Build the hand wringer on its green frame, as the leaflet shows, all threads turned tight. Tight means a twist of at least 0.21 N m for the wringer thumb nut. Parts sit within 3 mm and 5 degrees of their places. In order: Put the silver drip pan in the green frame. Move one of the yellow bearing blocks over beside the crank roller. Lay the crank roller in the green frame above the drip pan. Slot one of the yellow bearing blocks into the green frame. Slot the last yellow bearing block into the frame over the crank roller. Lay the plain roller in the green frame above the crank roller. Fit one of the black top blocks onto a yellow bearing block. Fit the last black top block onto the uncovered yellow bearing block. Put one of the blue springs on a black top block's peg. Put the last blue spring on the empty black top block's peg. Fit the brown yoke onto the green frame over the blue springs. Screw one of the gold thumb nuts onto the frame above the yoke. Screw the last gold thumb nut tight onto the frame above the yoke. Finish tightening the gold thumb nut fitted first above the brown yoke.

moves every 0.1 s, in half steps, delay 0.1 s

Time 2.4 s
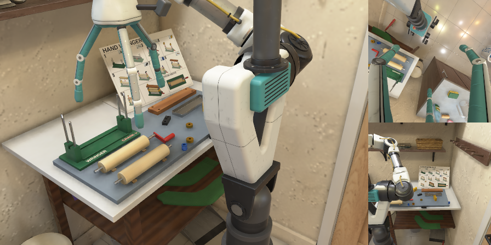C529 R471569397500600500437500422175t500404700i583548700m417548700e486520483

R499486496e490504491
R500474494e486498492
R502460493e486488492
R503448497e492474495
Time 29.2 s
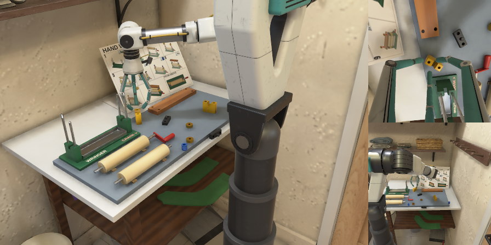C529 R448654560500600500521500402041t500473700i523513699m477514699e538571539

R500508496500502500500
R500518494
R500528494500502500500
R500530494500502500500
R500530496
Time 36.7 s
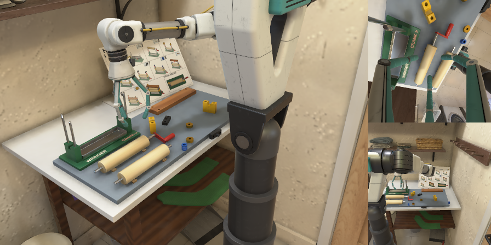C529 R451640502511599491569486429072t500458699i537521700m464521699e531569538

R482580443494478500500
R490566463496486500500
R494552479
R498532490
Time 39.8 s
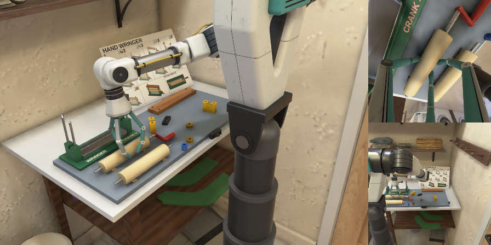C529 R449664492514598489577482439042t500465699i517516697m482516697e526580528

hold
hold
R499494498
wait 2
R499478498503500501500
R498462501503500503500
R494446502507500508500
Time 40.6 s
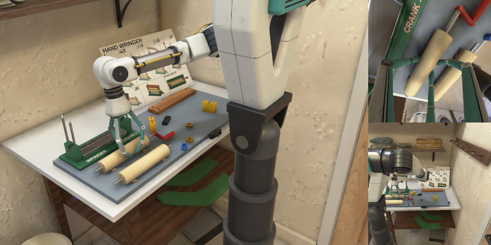C529 R449664492514598489577483439041t500465699i517516697m483516697e526579528

R493436505511500513500
R488428507517500521500
R483422511522500528500
R480418514526500533500
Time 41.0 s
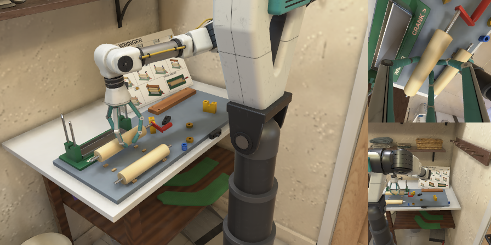C529 R447653494505600496578494438041t500465699i517516697m483516697e528576531

R478416515529500536500
R478414515530500538500
R476414516530500538500
R476414516531500537500
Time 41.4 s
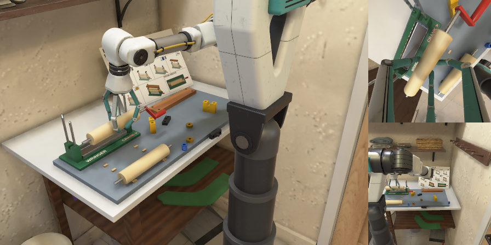C529 R442639498484598513577520439041t500466699i517516697m483516697e531573535

R476416516531500537500
R478422515529500536500
R480428514526500533500
R485444510521498526500
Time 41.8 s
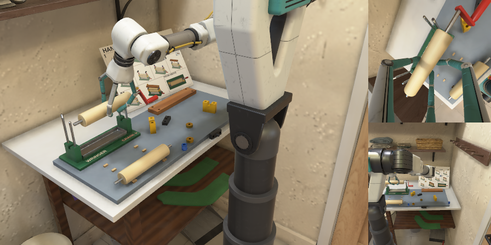C529 R436626503464589529569546445041t500466699i517516697m483517697e533571538

R487458505516500520500
R491472504512500515500
R492480501509500512500
R494484502508500510500
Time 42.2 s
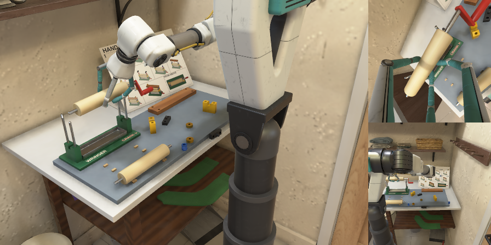C529 R433619505454581536563559450041t500466699i517517697m483517697e534570538

R496488501508500510500
R496490501508500510500
R496492501508500510500
R491494504512500515500
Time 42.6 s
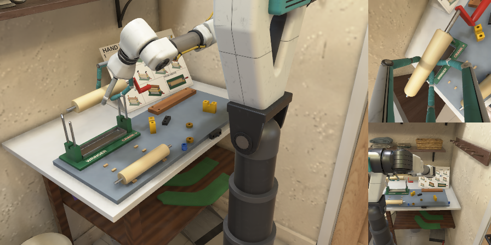C529 R432617506450577539561563452041t500466699i516517697m483517697e534570538

R486498508516500520500
R481502512522500528500
R478504515526500533500
R480508514527500532500
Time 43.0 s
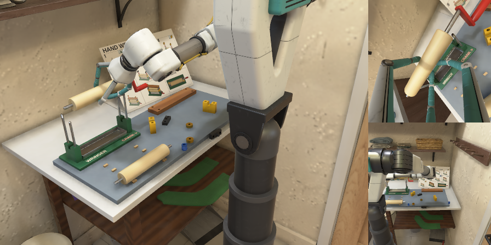C529 R429617509441566547552575459041t500467699i516517697m483517697e535572538

R483508511524500529500
R486506508517498521500
R491508504513498517500
R493518503509500513500
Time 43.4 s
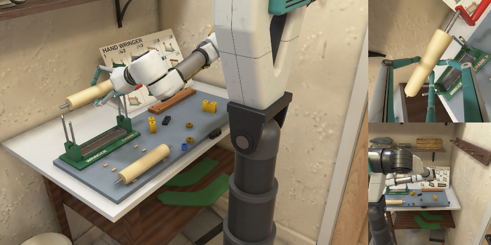C529 R425618512432550554539587469041t500467699i516517697m483517697e537576536

R494536502508500510500
R496564500507500506500
R497590499
R499608498
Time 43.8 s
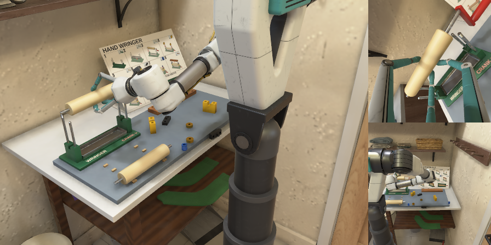C529 R424623513430544556535590473041t500467699i516517697m484517697e538580534

R501612497501500502500e505534474
R501594497
R502570495
R501538497
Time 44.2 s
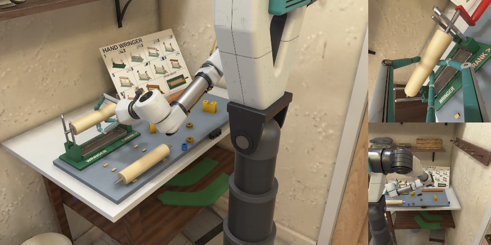C529 R423643513429543556533590474041t500467699i516517697m484518697e539586529

R503518497
hold
hold
hold
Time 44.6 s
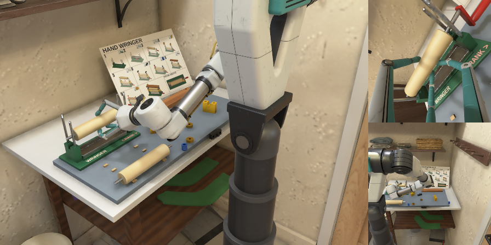C529 R424647513429543556534590473041t500467699i516517697m484518697e539588528

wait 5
R501498497
hold
hold
R500496496
hold
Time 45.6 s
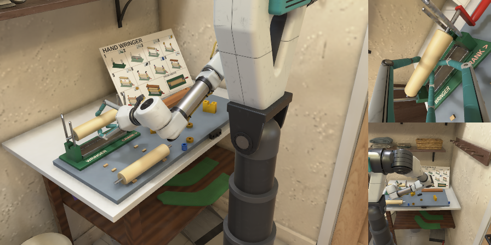C529 R424647513429543556534590473041t500467699i516517697m484518697e539588528

hold
R500500496501500504500
R500502496505500507500
R498506494508500510500
R498508494509500512500
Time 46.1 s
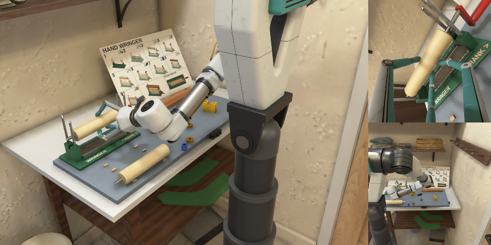C529 R424648513428541557532591475041t500467699i516517697m484518697e539588527

R498514494506500510500
R500520496505500509500
R501528497
R501534497
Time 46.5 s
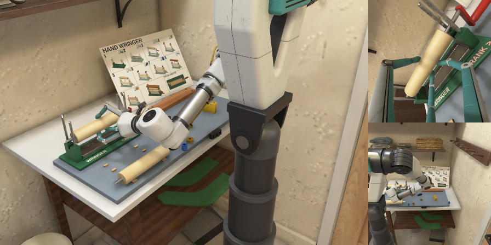C529 R423650513426534558526594478041t500467699i516517697m484518697e539591525

R500532496
R500524496
R500512496
hold
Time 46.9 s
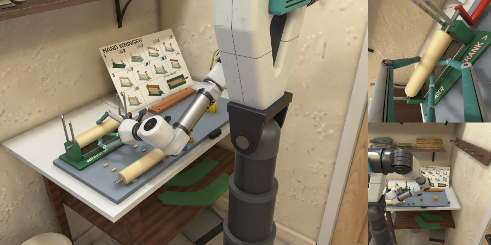C529 R423655512426534558526594478041t500467699i516517697m484518697e538593522

hold
hold
R501498497t500511498i496492499m504492499
Rt500504500i499497500m501497500
Rt500499500i501500500m499500500
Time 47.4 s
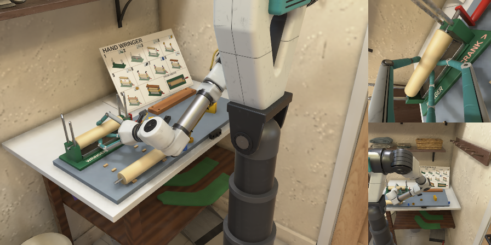C529 R423656512426534558526594478042t500467699i516518697m483518697e538593522

Rt500498500m499500500
Rt500498500i502500500m498500500
Rt500498500i503500500m498500500
Rt500495500i509502500m492502500
Rt500492500i518504501m483503501
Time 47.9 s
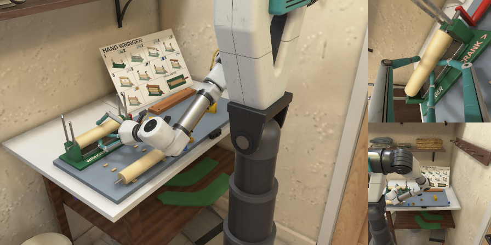C529 R423656512426534558526594478046t500464699i517519698m482520697e538593522

Rt500495500i520503502m484502502
Rt500499500i517502501m491500501
Ri511502501m497499501
hold
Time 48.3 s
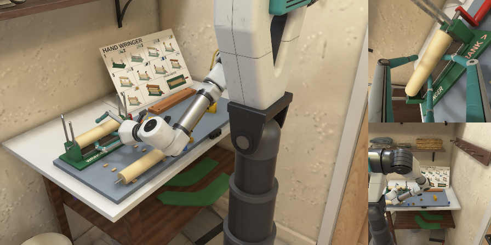C529 R423656512426534558526594478072t500458699i539521699m465522699e538593522

Ri502502501
Ri499502500
Ri498501500
Ri497501500
Ri496502500
Ri495502500
Ri495502500
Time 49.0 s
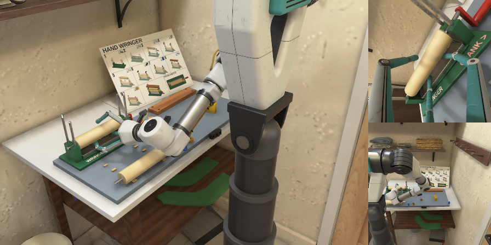C529 R423656512426534558526594479073t500458699i541520700m464521699e538593522

Ri495502500
hold
Ri497502500
hold
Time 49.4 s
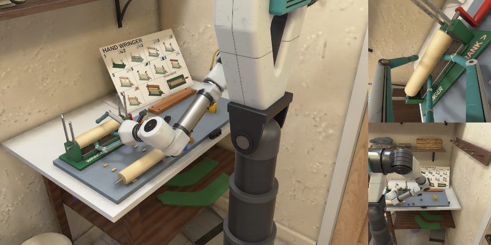C529 R423656512426534558526594479070t500458699i535520700m464521699e538593522

hold
R505500492
R514498486
R529490474
R541482467e518500508
R541474467i501501500
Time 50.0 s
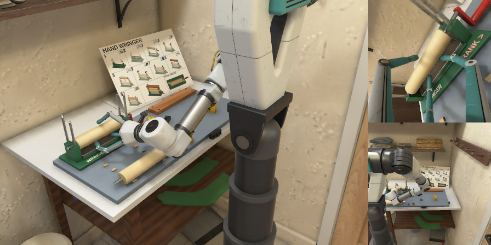C529 R425656511426534558526594478069t500458699i534521699m464521699e540594522

R534468472t500503500i498497500m502499500
R522466485497502499500t500508500i493494500m507496500
R516462496492502497500t500512500i490493500m510494500
R516450513484504493500t500511500i496497500m510494500
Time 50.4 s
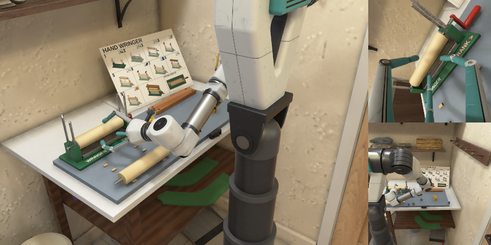C529 R431652506426534558526594478063t500462699i532519700m467519699e542593523

R520436524477506490500t500505499i495496499m506497499
R527422537468508484500t500501500i498498500m501499500
R531414542461510483500t500502500i497498500m503498500e542438565
R534408545458512480500t500508499i492496498m509495498e540430564
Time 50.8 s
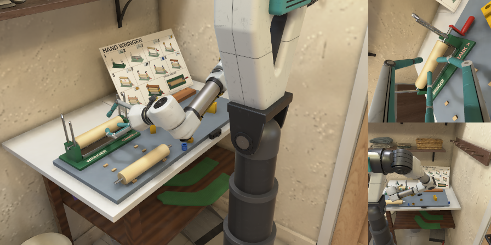C529 R434643510430545556530589466043t500472699i524514699m476514699e547588530

R534408545458514480500t500501500i498499500m502499500e536428559
R535412542459516477500i502501501m498502501
R535420542459516477500
R534436543461518476500
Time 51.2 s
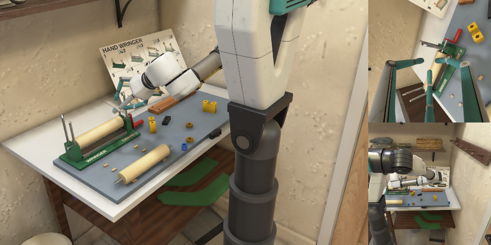C529 R441630518441565547536574443037t500474699i521512699m479512699e553577540

R534454545463518476500m499500500
R534474543465518475500
R534494543465520475500
R531520542465520475500
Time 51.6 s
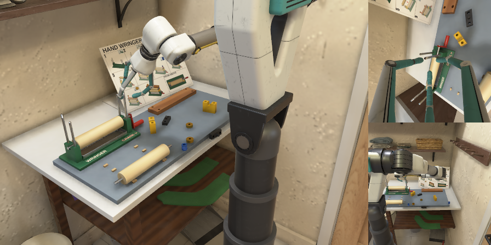C529 R447623525455582536538554425041t500473699i523513700m477513700e557567546

R532544544467520474500
R531562546466522472500
R531574546468522472500
R531580548469524469500
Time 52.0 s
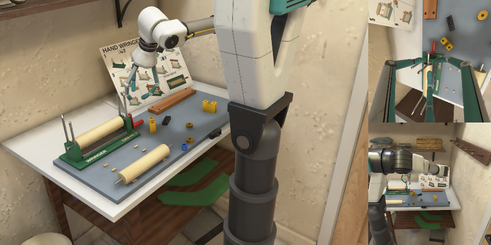C529 R454629532472593522535532412041t500473699i523513700m477513700e559563548

R532582545470524471500
R529576542474522471500
R527568537477518474500
R518558525485514482500
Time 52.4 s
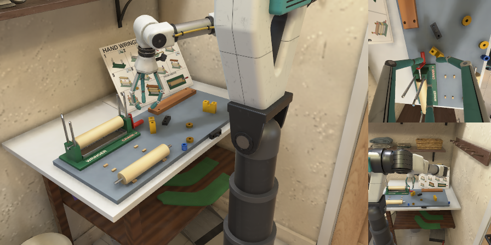C529 R460644539490599508526510404041t500473699i523513700m477513700e558564548

R513548517491510488500
R507532506
R504516500499502496500
hold
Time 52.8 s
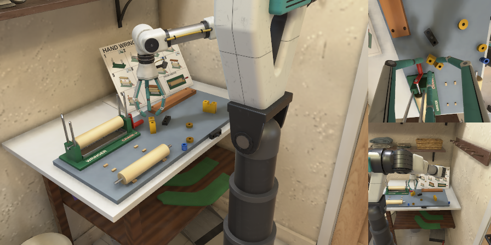C529 R463653543499600500520501402041t500473699i523513700m477513700e555566546

hold
hold
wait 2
R502508493500502500500
R503518490500504500500
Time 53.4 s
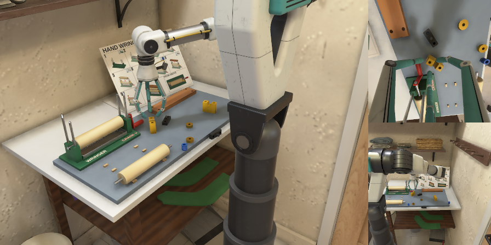C529 R464654543500600500520500402041t500473699i523513700m477513700e554567546

R503528490
R502532493
R500532496
R501528497
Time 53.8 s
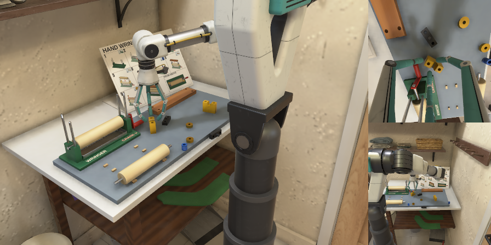C529 R464658542500600500518500402041t500473699i523513700m477513700e554569545

R501520497
hold
hold
hold
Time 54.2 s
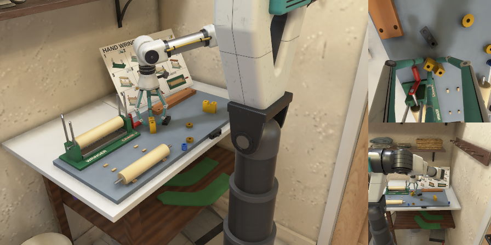C529 R464662542500600500518500402041t500473699i523513700m477513700e554570544

Rt500502500i497498500m503498500
Rt500508500i492495500m508496500
Rt500511500i489494500m511494500
Rt500511500i490494500m510494500
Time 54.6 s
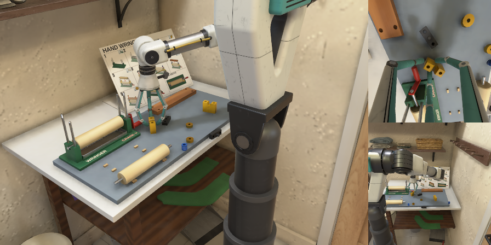C529 R464662542500600500518500402029t500479699i518510700m482511700e554570544

Rt500501499i497498498m503498498
Rt500505497i491495495m510494495
Rt500510495i484492492m517491492
Rt500509497i486494495m514493495
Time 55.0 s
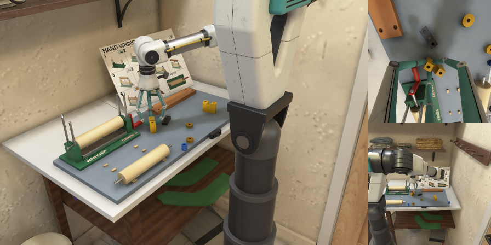C529 R464662542500600500518500402022t500483698i515508699m485508699e554570544

hold
Rt500507498
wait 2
R499482496
R497464497
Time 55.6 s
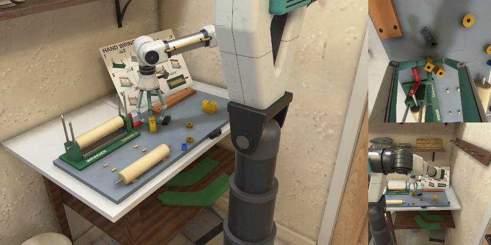C529 R464662542500600500518500402021t500483698i515508699m485508699e554570544

R492438495501494502500
R486416492500488500500
R477396490500480500500
R468384489500476500500t500508498i485493495m516493494e475448518
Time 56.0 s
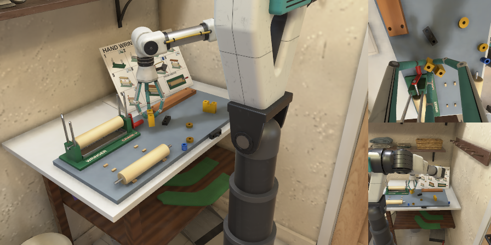C529 R463654541500600500521500402021t500483698i515508699m485508699e554567546

R467392487500474500500t500510497i483492494m518492493
R470406488500476500500t500512496i481491492m520491492
R479432489499482498500
R484448491500486500500
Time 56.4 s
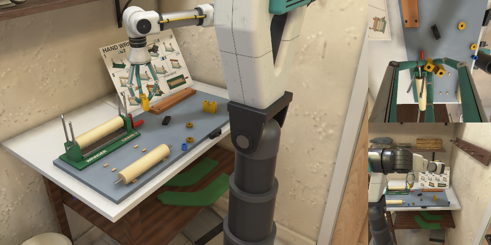C529 R457635540499600500536500407020t500484698i515508699m485509699e550560548

R481448490500484500500t500511497
R477440492500482500500
R477440490500482500500
R479450491500484500500
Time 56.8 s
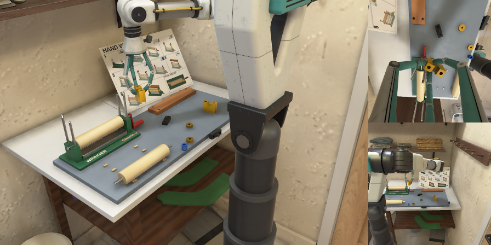C529 R454626539499600500544500410020t500484698i515508698m485509699e546556549

R481456490500484500500
R479460491500482500500
R477460492500482500500
R477464490500482500500
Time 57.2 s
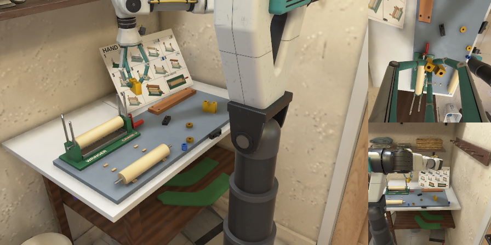C529 R450619538499600500553500415020t500484698i515508698m485509699e542552549

R479470489500482500500i480492493m521491492
R479474491500482500500
R472476489500478500500
R463472486502472499500
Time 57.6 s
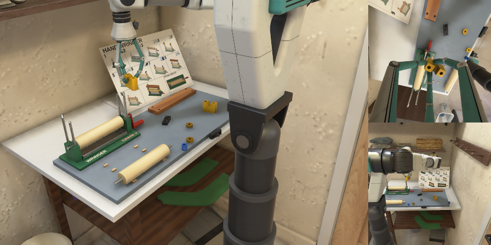C529 R447615537499600500561500421020t500485698i515508699m485509699e538550548

R457474484502466499500
R459480483502468499500
R469490486500474500500
R481500490
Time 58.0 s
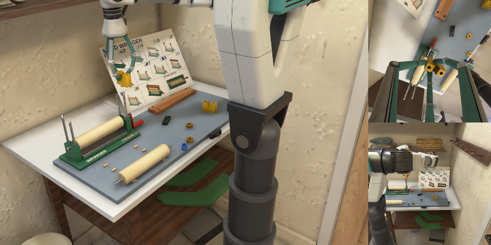C529 R440611534500600500575500434020t500485698i515508699m485509699e531548546

R492504495500492500500
hold
R499500496
Rt500505499i485495495m515494495
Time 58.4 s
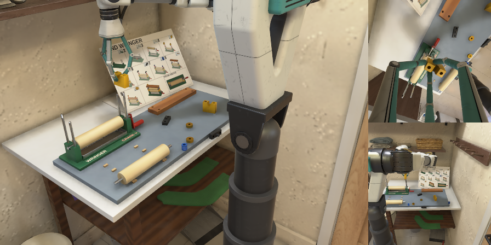C529 R438612534500600500578500438020t500485698i515508699m485509699e529548545

hold
hold
Ri485496495
hold
hold
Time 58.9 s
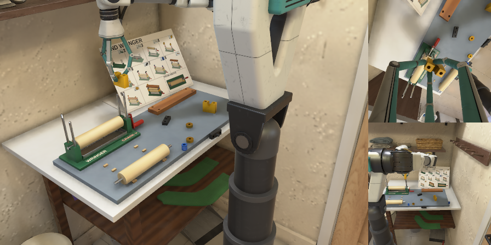C529 R438612534500600500578500438021t500484698i515508699m485509699e529548545

R493504503499500498500
R486512508
R483520506499502496500
R489526504
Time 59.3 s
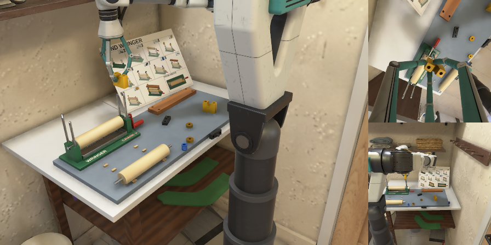C529 R438612534501600500578499438021t500484698i515509699m485509699e528548545

R494524502
R497522499500500500500
R499518498
R500516496
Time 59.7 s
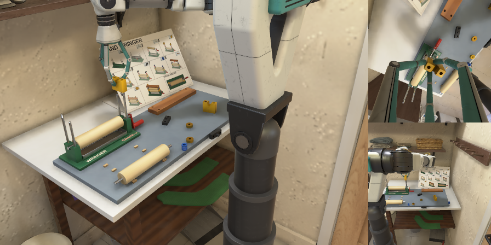C529 R436617536502600499578498437021t500484698i515509699m485509699e526549543

R500510496
hold
hold
R501498497
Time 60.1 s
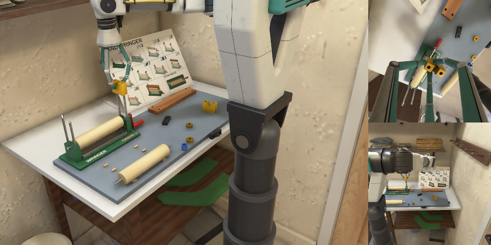C529 R436620535502600499578498437021t500484698i515509699m485509699e526551543

hold
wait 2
R501506497
R501518497
R501532497
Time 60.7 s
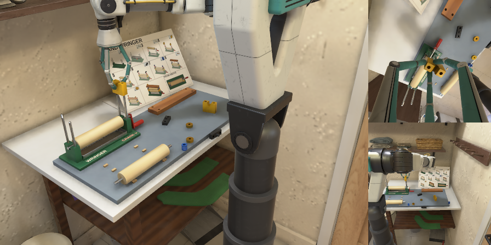C529 R436620536502600499578498437021t500484698i515509699m485509699e526551543

R499542496t500505498m516495494
R499552496
R500560496
R501564497
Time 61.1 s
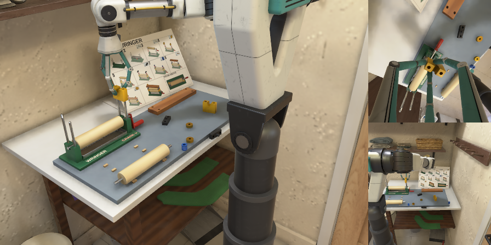C529 R435626536502600499578498437021t500484698i515509699m485509699e526554542

R501564497e499522492
R501562497
R500556496
R500544496
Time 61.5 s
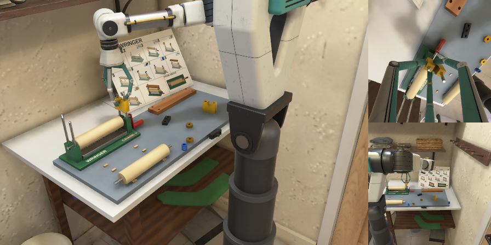C529 R436638536502600499578497437021t500484698i515509699m485509699e526558540

R500532496
R501518497
hold
hold
